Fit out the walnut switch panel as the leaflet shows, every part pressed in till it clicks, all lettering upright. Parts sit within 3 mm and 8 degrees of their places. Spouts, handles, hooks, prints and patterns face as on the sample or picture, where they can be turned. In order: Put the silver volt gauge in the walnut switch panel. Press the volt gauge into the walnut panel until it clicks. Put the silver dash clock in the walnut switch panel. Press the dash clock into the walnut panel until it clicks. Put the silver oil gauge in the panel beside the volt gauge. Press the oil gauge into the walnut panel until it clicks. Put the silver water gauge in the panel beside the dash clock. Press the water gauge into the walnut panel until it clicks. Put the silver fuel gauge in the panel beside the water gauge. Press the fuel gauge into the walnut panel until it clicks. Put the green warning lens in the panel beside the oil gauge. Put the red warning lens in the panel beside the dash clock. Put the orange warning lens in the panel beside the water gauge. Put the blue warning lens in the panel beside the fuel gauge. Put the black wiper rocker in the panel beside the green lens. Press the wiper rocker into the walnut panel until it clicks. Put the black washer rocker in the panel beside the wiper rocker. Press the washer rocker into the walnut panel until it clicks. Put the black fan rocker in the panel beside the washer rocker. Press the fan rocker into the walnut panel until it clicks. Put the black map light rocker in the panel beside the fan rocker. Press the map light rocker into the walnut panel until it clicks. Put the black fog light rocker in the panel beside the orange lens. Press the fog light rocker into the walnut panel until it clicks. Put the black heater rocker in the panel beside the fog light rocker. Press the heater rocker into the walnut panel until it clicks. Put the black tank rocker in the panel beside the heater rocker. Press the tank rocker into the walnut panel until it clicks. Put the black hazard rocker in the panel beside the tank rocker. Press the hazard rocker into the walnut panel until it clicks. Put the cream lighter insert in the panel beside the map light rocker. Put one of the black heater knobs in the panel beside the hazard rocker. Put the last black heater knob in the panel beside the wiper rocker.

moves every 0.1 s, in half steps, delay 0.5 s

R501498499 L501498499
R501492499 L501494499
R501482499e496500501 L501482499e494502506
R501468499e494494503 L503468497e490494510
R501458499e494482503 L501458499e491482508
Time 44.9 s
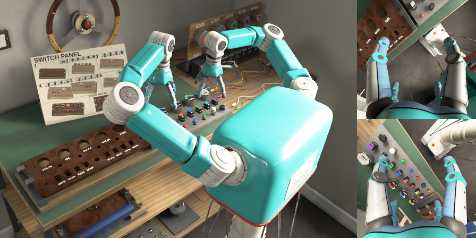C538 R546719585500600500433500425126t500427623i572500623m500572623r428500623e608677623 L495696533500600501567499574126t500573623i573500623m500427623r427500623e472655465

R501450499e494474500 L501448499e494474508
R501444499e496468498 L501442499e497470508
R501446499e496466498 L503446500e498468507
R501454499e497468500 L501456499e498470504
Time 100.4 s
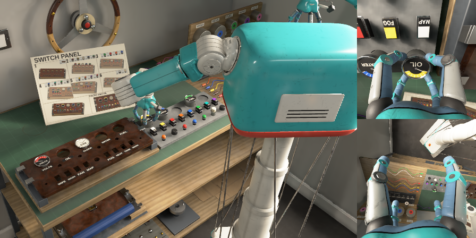C538 R635658610500600500400500491126t500427623i572500623m500572623r428500623e701633600 L480765589500600500491500400052t500533623i534500623m500467623r468500623e469683522

L472414474
L452434455
L435462440
L425484433
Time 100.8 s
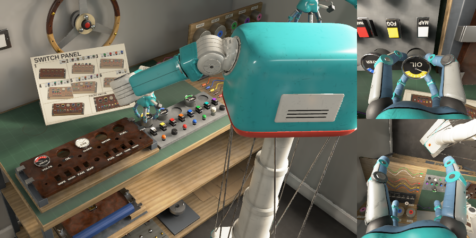C538 R635658611500600500400500491126t500427623i572500623m500572623r428500623e701633600 L480760589500600500491500400051t500532623i533500623m500468623r469500623e467681522

L421494431
L423498433499498501500
L423498433
L421496431
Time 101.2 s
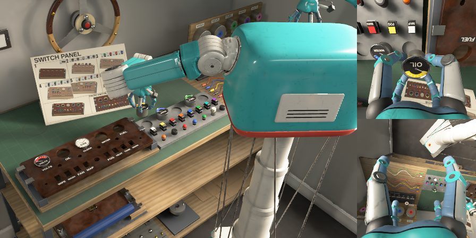C538 R635658611500600500400500491126t500427623i572500623m500572623r428500623e701633600 L473745583499600500491500400051t500532623i533500623m500468623r469500623e460669515

L421496431
L424498431
L423498430
L423496433
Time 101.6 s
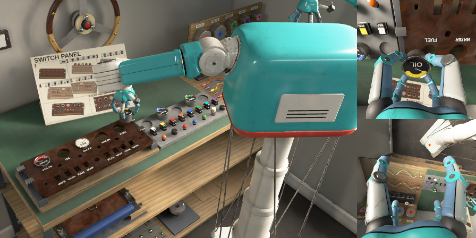C538 R634658610500600500400500491126t500427623i572500623m500572623r428500623e701633600 L457743568499600500492500400051t500532623i533500623m500468623r469500623e457657503

L421496434499500501500
L423498433
L423498433m501527489
L423498433m501527489
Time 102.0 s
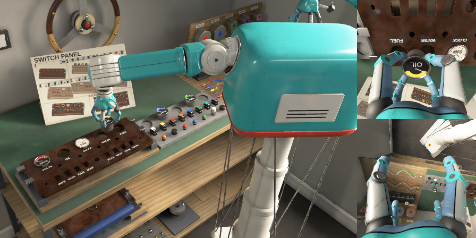C538 R635658610500600500400500491126t500427623i572500623m500572623r428500623e701633600 L439743553499600500492500400051t500532623i533500623m500468623r469500623e456649495

L424500434m501527489
L439510447m501527489
L456518462499500501500m502527489
L476514481m502527489
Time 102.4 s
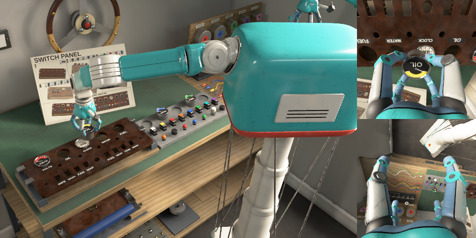C538 R635658610500600500400500491126t500427623i572500623m500572623r428500623e701633600 L422743539499600500492500400051t500532623i533500623m500468623r469500623e457647490

L493504493m502527489
Lm502527489
Lm502527489
Lm502527489
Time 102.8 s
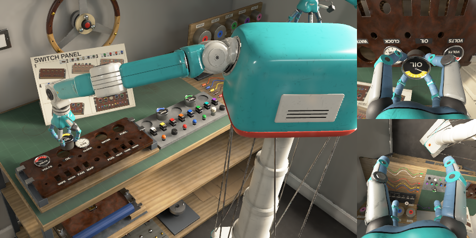C538 R634658610500600500400500491126t500427623i572500623m500572623r428500623e701633600 L406744525499600500492500400051t500532623i533500623m500468623r469500623e458654489

Lm502527489
L500498500t500481493m502527489
L501502499501500499500m502527489
L501508499502500496500m502527489
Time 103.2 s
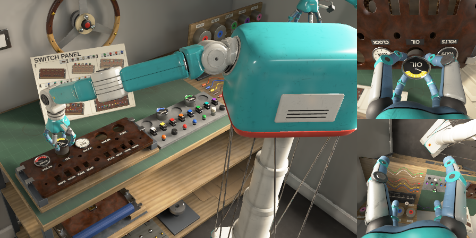C538 R635658610500600500400500491126t500427623i572500623m500572623r428500623e701633600 L403746522499600499492499400051t500532623i533500623m500468623r469500623e459657491

L500508500m502527489
L501504501501500499500m502527489
L501504499m502527489
L501506499m502527489
L501508499m502527489
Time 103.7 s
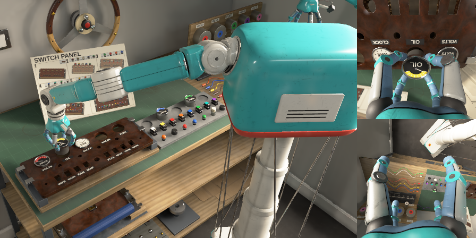C538 R635658610500600500400500491126t500427623i572500623m500572623r428500623e701633600 L403747522499600499492499400051t500532623i533500623m500468623r469500623e459658491

L500508497m502527489
Lm502527489
L500498500m502527489
Lm502527489
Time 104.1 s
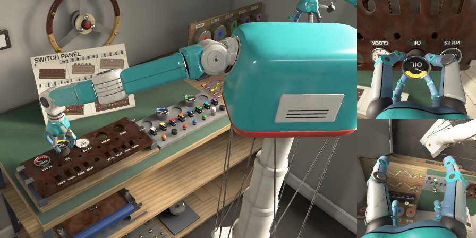C538 R635658610500600500400500491126t500427623i572500623m500572623r428500623e701633600 L403749522500600500492500400051t500532623i533500623m500468623r469500623e459660492

Lm502527489
L500500500m503527489
L500514500m503527489
L500526500m503527489
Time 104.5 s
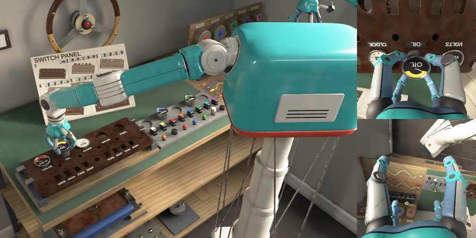C538 R634658610500600500400500491126t500427623i572500623m500572623r428500623e701633600 L404751522500600500492500400051t500532623i533500623m500468623r469500623e460662493

L500524500m503527489
L500516500m503527489
Lm503527489
L500500500m503527489
Lm503527489
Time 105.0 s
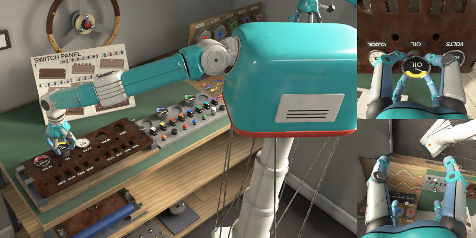C538 R635658610500600500400500491126t500427623i572500623m500572623r428500623e701633600 L404752522501600500492500400052t500532623i533500623m500468623r469500623e460663494

Lm503527489
Lt500485495i479500493m502521493r520500493
Lt500495498i492500498m501507498r507500498
L499494499t500501500i501500500m500499500r499500500
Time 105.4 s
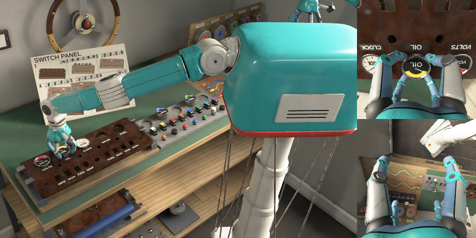C538 R635658610500600500400500491126t500427623i572500623m500572623r428500623e701633600 L404757522501600500492500400051t500532623i533500623m500468623r469500623e461667496

Lt500502500i502500500m500498500r498500500
Lt500503500i503500500m500497500r497500500
L501488499t500503500i503500500m500497500r497500500
L501480499
L501482499i501500500m500498500r497500500
L501488499t500501500
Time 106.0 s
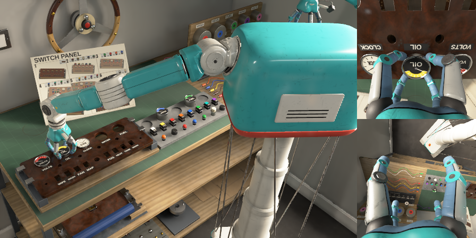C538 R635658610500600500400500491126t500427623i572500623m500572623r428500623e701633600 L404757522501600500492500400055t500534623i535500623m500466623r467500623e461667496

hold
hold
Lr499500500
hold
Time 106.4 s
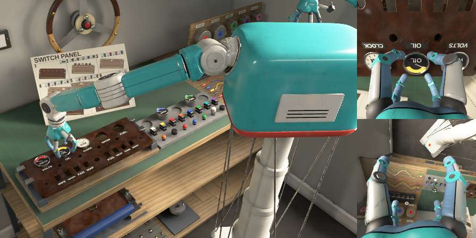C538 R635658610500600500400500491126t500427623i572500623m500572623r428500623e701633600 L403754522500600500492500400061t500537623i538500623m500463623r464500623e460665495

Lt500496500i496500500m500504500r504500500
L499496499t500488500i488500500m500512500r512500500
Lt500488500i488500500
Lt500497499i496500499m500504499r504500499
L501498499t500490497i484500495m500516495r515500495
Lt500497499i496500499m500504499r503500499
L500500497t500489497i485500495m500514495r514500495
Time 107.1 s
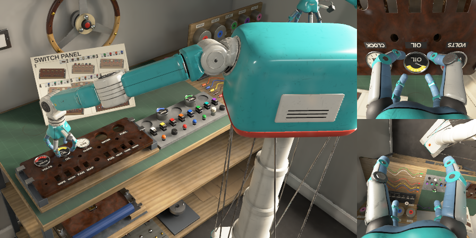C538 R635658610500600500400500491126t500427623i572500623m500572623r428500623e701633600 L404753522500600500492500400058t500536623i536500623m500464623r464500623e460664494

Lt500502502i504500503m500496503r497500503
L500502500t500495499i492500498m500507498r507500498
L500504500t500505502i507500503m500493503r493500503
L501508499
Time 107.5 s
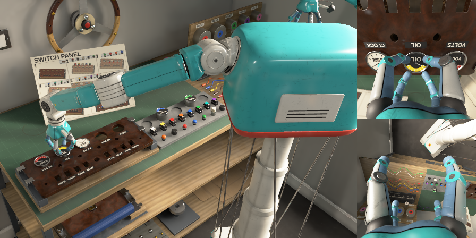C538 R635658610500600500400500491126t500427623i572500623m500572623r428500623e701633600 L404753522500600500492500400033t500524622i523500621m500478621r477500621e460664494

L500514497
L500518500r497500501
L500526500t500502501i504500501
L500534500m500496502r497500502
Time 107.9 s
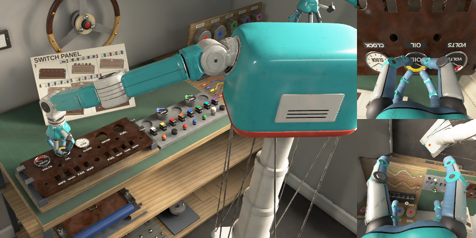C538 R635658610500600500400500491126t500427623i572500623m500572623r428500623e701633600 L403754522500600500492500400024t500520621i518500621m500482621r482500621e460664494

Lt500503502i505500502m500495502r496500502
L494504500t500504502i506500502m500494502r494500502
Lt500505503m500493503
L494506500t500505502i505500502r494500502
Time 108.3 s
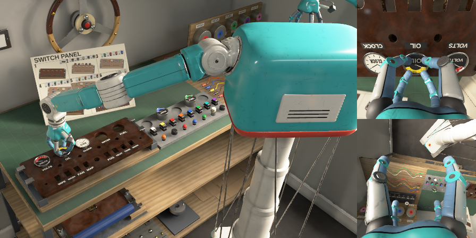C538 R635658610499600500400499491126t500427623i572500623m500572623r428500623e701633600 L403755522500600500492500400032t500523622i522500622m500478622r478500622e460666496

Lm500495502
L500508500500500500500t500504501m500495502r499500500
L500508500r502500499
L501506499
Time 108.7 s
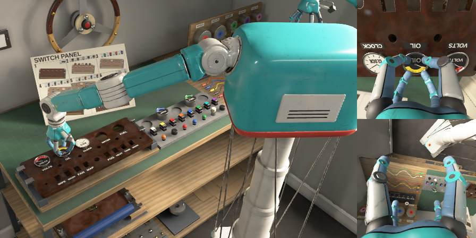C538 R635658610499600500400499491126t500427623i572500623m500572623r428500623e701633600 L403755522501600500492500400035t500524623i525500623m500476622r476500622e460667496

L501504499i502500501
L501502499r501500500
L501500499
L501498499t500503499i505500500m500491501r498500500
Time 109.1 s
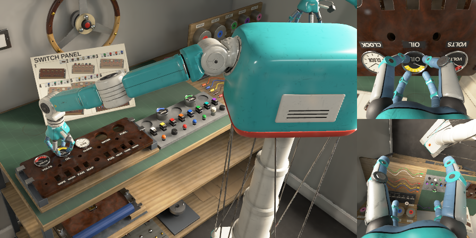C538 R635658610499600500400499491126t500427623i572500623m500572623r428500623e701633600 L403755522501600500492500400037t500525624i526500623m500475623r472500624e460667497

L504496499t500509499i514500500m500481500r489500500
L510492502t500511499i516500499m500477499r487500500
L519482512500498500500i509500499m500486499r489500500
L533474524m500498500
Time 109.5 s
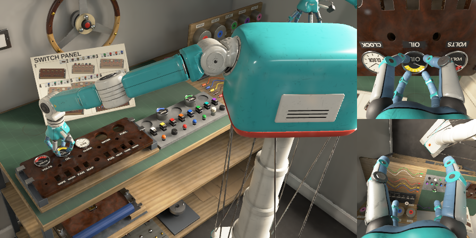C538 R635658610500600500400500491126t500427623i572500623m500572623r428500623e701633600 L403755522501600500492500400040t500528624i526500624m500475623r474500623e460666496

L553480541i499500500m500505500
L569490556i499500500
L576496563
L577498564
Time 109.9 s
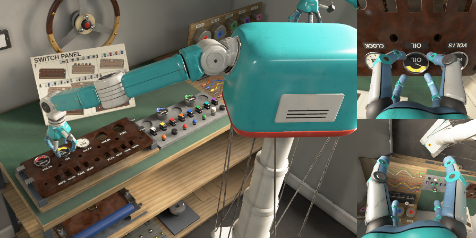C538 R634658610500600500400500491126t500427623i572500623m500572623r428500623e701633600 L404754523500600500492500400067t500537623i539500623m500457624r464500623e460665494

L577498564
L577498564
L575498564
L576500566
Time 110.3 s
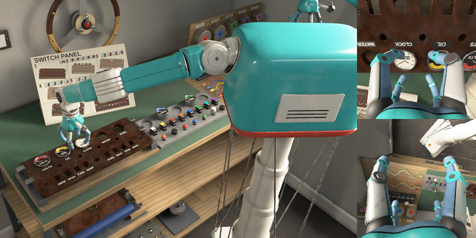C538 R635658610500600500400500491126t500427623i572500623m500572623r428500623e701633600 L416750533500600500493500400067t500540623i540500623m500459623r460500623e459658490

L577500564
L577498564
L575498564
L575498564
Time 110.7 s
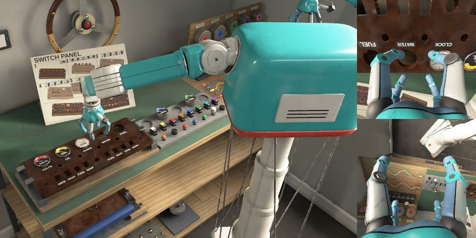C538 R635658610500600500400500491126t500427623i572500623m500572623r428500623e701633600 L433750548500600500493500400067t500540623i540500623m500460623r460500623e458656492

L575498564
L576500566
L576500566501502501500
L575502564
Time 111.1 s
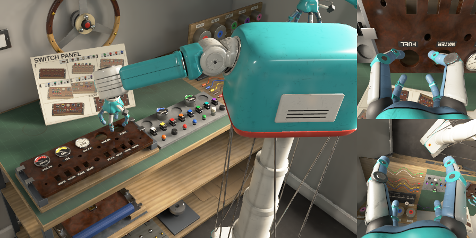C538 R635658610500600500400500491126t500427623i572500623m500572623r428500623e701633600 L450751562500600500493500400067t500540623i540500623m500460623r460500623e458661499

L576506563
L576510563
L575512564
L572516564
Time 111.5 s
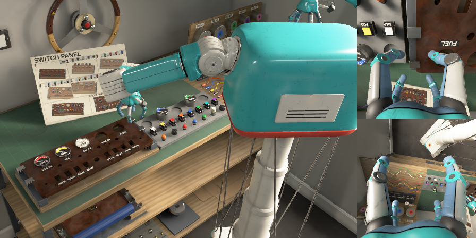C538 R635658610500600500400500491126t500427623i572500623m500572623r428500623e701633600 L467751577500600500493500400067t500540623i540500623m500460623r460500623e460669509

L561518553
L550518541
L529512522
L508506506
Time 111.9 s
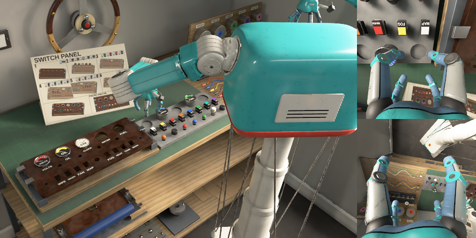C538 R635658610500600500400500491126t500427623i572500623m500572623r428500623e701633600 L484753592500600500492500400067t500540623i540500623m500460623r460500623e466679522

hold
hold
hold
hold
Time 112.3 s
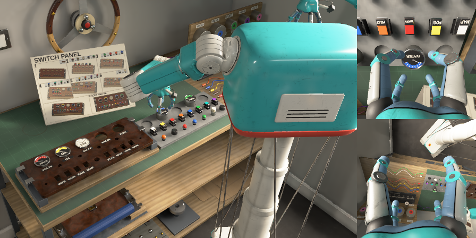C538 R635658611500600500400500491126t500427623i572500623m500572623r428500623e701633600 L496758603500600500492500400067t500540623i540500623m500460623r460500623e475687534

L503510497
L502522496
L502526496
L503520497
L501510499
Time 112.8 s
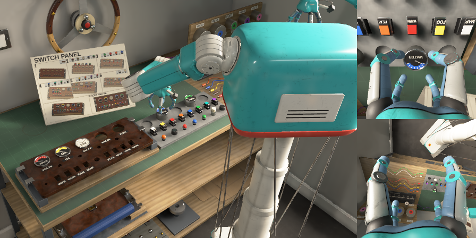C538 R635658610500600500400500491126t500427623i572500623m500572623r428500623e701633600 L496758603500600500492500400067t500540623i540500623m500460623r460500623e476688535

hold
hold
hold
L500498500501498499500t500495500i495500500m500505500r505500500
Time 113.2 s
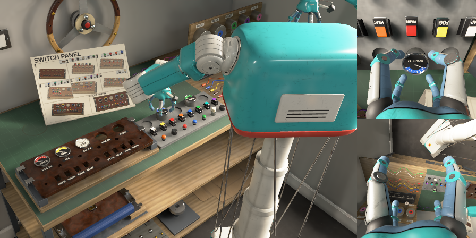C538 R635658610500600500400500491126t500427623i572500623m500572623r428500623e701633600 L497762603500600500492500400067t500540623i540500623m500460623r460500623e477689535

hold
L500500497500500500500t500495500i495500500m500505500r505500500
Lt500495500i495500500m500505500r505500500
Lt500495500i495500500m500506500r505500500
Lt500501500i501500500m500501500r505500500
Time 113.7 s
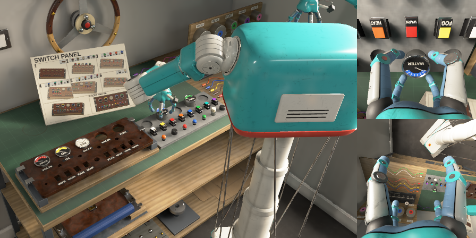C538 R635658610500600500400500491126t500427623i572500623m500572623r428500623e701633600 L497764603500600500492500400066t500540623i540500623m500460623r460500623e478690535

Lt500494498i490500497m500510497r510500497
Lt500486495i480500493m500520493r519500493
Lt500480493i472500489m500528489r527500489
L500494500r526500489
L500486500
